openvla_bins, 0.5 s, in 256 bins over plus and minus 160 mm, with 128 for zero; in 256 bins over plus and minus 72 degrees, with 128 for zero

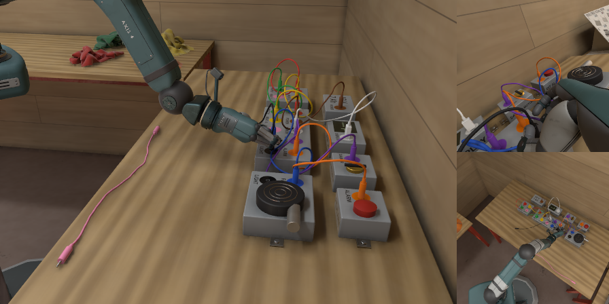R 105 -34 931, 81 25 53, 40 43 -81, 10, tips 17 29 106, 17 65 108, 6 43 74. Base. Camera 481, 0 -89 -46

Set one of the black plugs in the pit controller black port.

128 126 126 127 128 129 11 128 131 128 128 124 128 128 128 128 128 128 128
